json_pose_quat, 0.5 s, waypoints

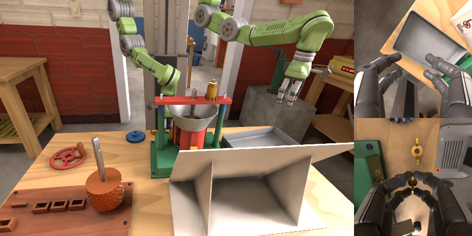R 373 -22 24, 0 0 -100, -100 -1 0, 0, tips 19 -8 146, 18 8 146, -18 7 146, -18 -9 147. L 472 433 221, 0 0 -100, 65 -76 0, 43, tips 18 30 147, 18 -29 146, -18 -29 146, -18 29 147. Base. Camera 1051 -90 490, -85 14 -50, 13 99 5
{"right": {"position": [0.373, -0.022, 0.024], "rotation": [0.001, 0.709, -0.705, 0.000], "gripper": 0.000, "thumb": [0.019, -0.008, 0.146], "index": [0.018, 0.008, 0.146], "middle": [-0.018, 0.007, 0.146], "ring": [-0.018, -0.009, 0.147]}, "left": {"position": [0.472, 0.433, 0.221], "rotation": [0.000, -0.939, -0.345, 0.002], "gripper": 0.043, "thumb": [0.018, 0.030, 0.147], "index": [0.018, -0.029, 0.146], "middle": [-0.018, -0.029, 0.146], "ring": [-0.018, 0.029, 0.147]}, "base": [0.000, 0.000, 0.000]}

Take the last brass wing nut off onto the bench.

{"right": {"gripper": 0.023, "thumb": [0.019, -0.022, 0.147], "index": [0.018, 0.021, 0.147], "middle": [-0.018, 0.021, 0.147], "ring": [-0.018, -0.022, 0.147]}, "left": {"gripper": 0.042, "thumb": [0.018, 0.029, 0.147]}}
